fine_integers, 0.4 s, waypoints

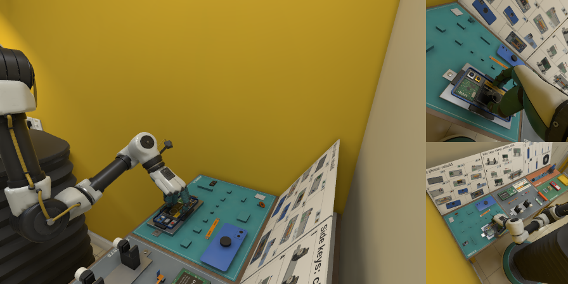R 302 -389 39, -1 -1 -100, 9 -100 1, 39, tips 15 20 124, 24 73 125, 7 76 126, -10 42 56, -22 41 51. Base. Camera -161 -843 521, 77 52 -37, 56 -83 1
30178,-38904,3866,31271,1434,-131,3936,1463,2015,12439,2402,7325,12523,684,7577,12574,-998,4207,5607,-2180,4118,5103,0,0,0

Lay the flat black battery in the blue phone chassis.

30157,-38926,3467,31267,1431,-121,2470,1591,2940,12285,2284,6928,12470,651,7077,12466,-1045,4157,5665,-2122,4070,5131,7,2,4
